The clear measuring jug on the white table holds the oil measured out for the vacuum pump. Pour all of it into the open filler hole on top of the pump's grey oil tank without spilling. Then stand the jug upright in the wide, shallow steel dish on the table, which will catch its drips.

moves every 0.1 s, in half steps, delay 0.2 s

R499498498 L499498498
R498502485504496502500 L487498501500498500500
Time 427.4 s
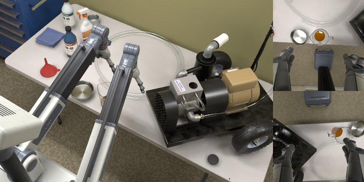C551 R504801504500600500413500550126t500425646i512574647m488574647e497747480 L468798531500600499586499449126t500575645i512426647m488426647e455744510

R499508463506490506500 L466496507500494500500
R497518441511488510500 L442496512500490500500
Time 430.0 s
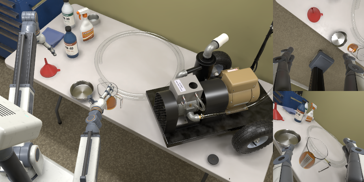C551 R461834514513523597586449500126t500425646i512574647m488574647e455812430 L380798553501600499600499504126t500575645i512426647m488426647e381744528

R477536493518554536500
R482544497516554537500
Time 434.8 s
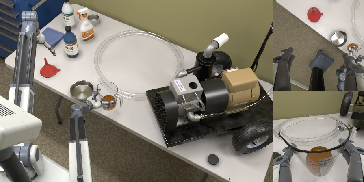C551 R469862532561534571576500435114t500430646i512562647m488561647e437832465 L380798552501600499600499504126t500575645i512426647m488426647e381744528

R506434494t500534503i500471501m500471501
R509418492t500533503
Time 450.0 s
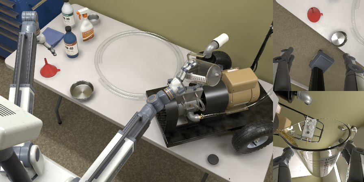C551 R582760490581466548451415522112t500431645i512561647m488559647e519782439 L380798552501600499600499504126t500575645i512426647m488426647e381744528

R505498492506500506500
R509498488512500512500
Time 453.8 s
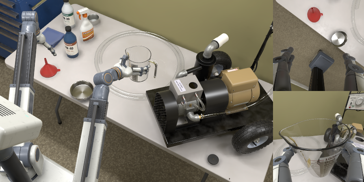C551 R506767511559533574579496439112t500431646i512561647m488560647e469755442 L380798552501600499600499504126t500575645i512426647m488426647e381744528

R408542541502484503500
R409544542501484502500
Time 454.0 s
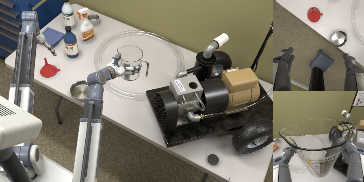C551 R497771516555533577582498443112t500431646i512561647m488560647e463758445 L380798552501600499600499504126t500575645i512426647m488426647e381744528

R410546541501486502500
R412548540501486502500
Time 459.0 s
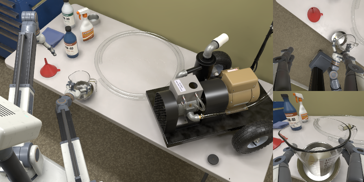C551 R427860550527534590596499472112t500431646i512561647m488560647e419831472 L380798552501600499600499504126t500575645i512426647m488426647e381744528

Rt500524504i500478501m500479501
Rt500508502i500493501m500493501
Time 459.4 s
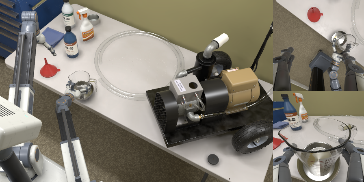C551 R427860550527534590596499472113t500430645i512561647m488560647e419831472 L380798552501600499600499504126t500575645i512426647m488426647e381744528

R502498499t500498500i500503500m500503500
R502494496t500497500i500504500m500504500
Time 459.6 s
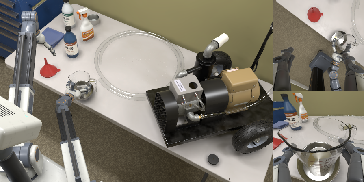C551 R427860550527534590596500472117t500428645i512563647m488561647e419831472 L380798552501600499600499504126t500575645i512426647m488426647e381744528

R498488485t500496500i500509500m500510500
R494484471i500509500m500510500
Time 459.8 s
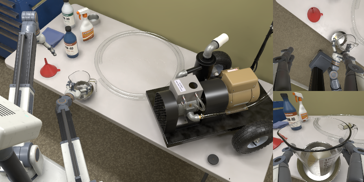C551 R427860550526535590596500472121t500426645i512565647m488563647e419831472 L380798552501600499600499504126t500575645i512426647m488426647e381744528

R487478456t500499501
R484470444t500501501m500503500
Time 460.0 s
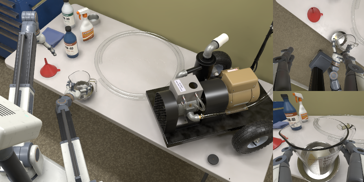C551 R427859547526535590596500472126t500424645i512572647m488571647e419829469 L380798552501600499600499504126t500575645i512426647m488426647e381744528

R481460434
R479450428
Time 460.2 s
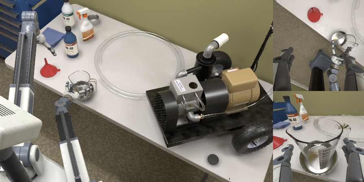C551 R425856542526534590596500472126t500424645i512574647m488574647e418827464 L380798552501600499600499504126t500575645i512426647m488426647e381744528

R481438432
R484430439
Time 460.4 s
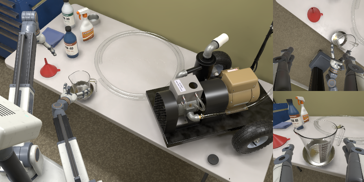C551 R423852535526534590596500472126t500424646i512574647m488574647e416823457 L380798552501600499600499504126t500575645i512426647m488426647e381744528

R488430453
R492434468
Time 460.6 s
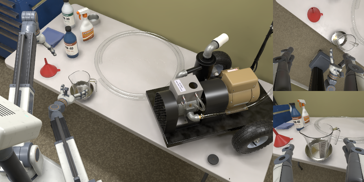C551 R421845529526535590596500472126t500424646i512574647m488574647e415817451 L380798552501600499600499504126t500575645i512426647m488426647e381744528

R496444482
R498456489
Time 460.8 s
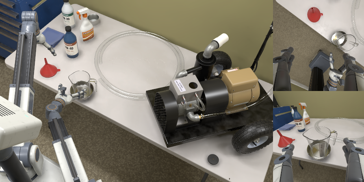C551 R420838525526535590596500472126t500424646i512574647m488574647e415811447 L380798552501600499600499504126t500575645i512426647m488426647e381744528

R500474496
hold
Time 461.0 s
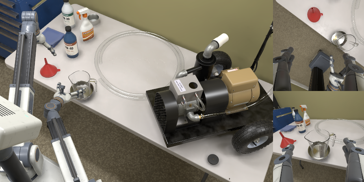C551 R420833524526535590596500472126t500424646i512574647m488574647e415807446 L380798552501600499600499504126t500575645i512426647m488426647e381744528

hold
hold
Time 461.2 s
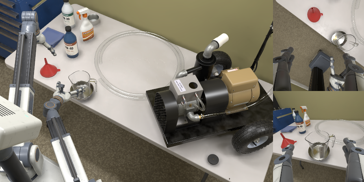C551 R420832524526535590596500472126t500424646i512574647m488574647e415807446 L380798552501600499600499504126t500575645i512426647m488426647e381744528

hold
hold
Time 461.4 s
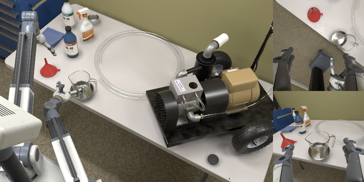C551 R420832524526535590596500472126t500424646i512574647m488574647e415807446 L380798552501600499600499504126t500575645i512426647m488426647e381744528

hold
hold
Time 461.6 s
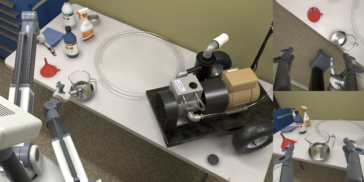C551 R420833524526534590596500472126t500424646i512574647m488574647e415807446 L380798552501600499600499504126t500575645i512426647m488426647e381744528

hold
hold
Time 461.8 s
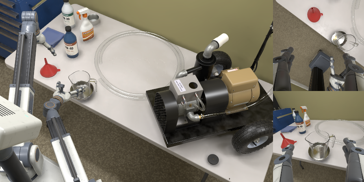C551 R420833524526534590596500472126t500424646i512574647m488574647e415807446 L380798552501600499600499504126t500575645i512426647m488426647e381744528

hold
hold
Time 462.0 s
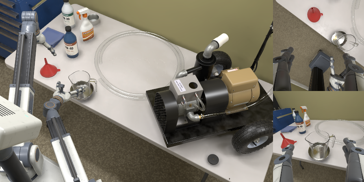C551 R420833524526534590596500472126t500424646i512574647m488574647e415807446 L380798552501600499600499504126t500575645i512426647m488426647e381744528

hold
hold
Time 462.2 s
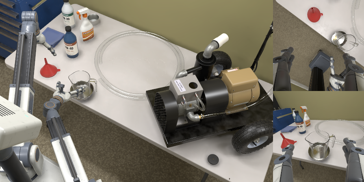C551 R420833524526534590596500472126t500424646i512574647m488574647e415807446 L380798552501600499600499504126t500575645i512426647m488426647e381744528

hold
hold
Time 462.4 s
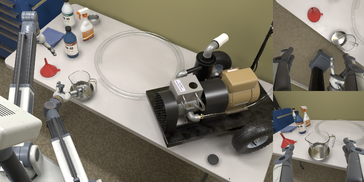C551 R420833524526534590596500472126t500424646i512574647m488574647e415807446 L380798552501600499600499504126t500575645i512426647m488426647e381744528

hold
hold
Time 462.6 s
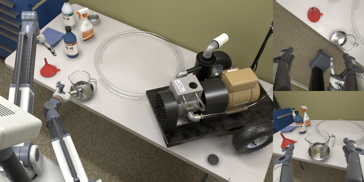C551 R420833524526534590596500472126t500424646i512574647m488574647e415807446 L380798552501600499600499504126t500575645i512426647m488426647e381744528

hold
hold
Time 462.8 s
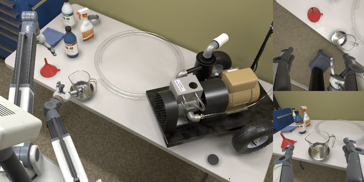C551 R420833524526534590596500472126t500424646i512574647m488574647e415807446 L380798552501600499600499504126t500575645i512426647m488426647e381744528

hold
hold
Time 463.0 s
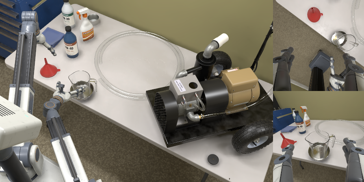C551 R420833524526534590596500472126t500424646i512574647m488574647e415807446 L380798552501600499600499504126t500575645i512426647m488426647e381744528

hold
hold
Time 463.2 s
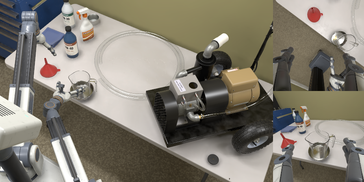C551 R420833524526534590596500472126t500424646i512574647m488574647e415807446 L380798552501600499600499504126t500575645i512426647m488426647e381744528

hold
hold
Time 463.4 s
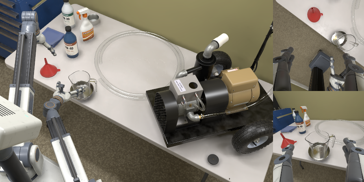C551 R420833524526534590596500472126t500424646i512574647m488574647e415807446 L380798552501600499600499504126t500575645i512426647m488426647e381744528

hold
hold
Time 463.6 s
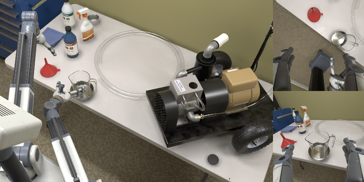C551 R420833524526534590596500472126t500424646i512574647m488574647e415807446 L380798552501600499600499504126t500575645i512426647m488426647e381744528

hold
hold
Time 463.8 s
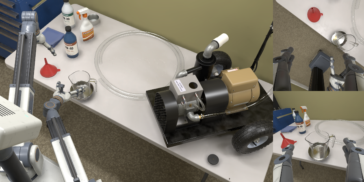C551 R420833524526534590596500472126t500424646i512574647m488574647e415807446 L380798552501600499600499504126t500575645i512426647m488426647e381744528

done
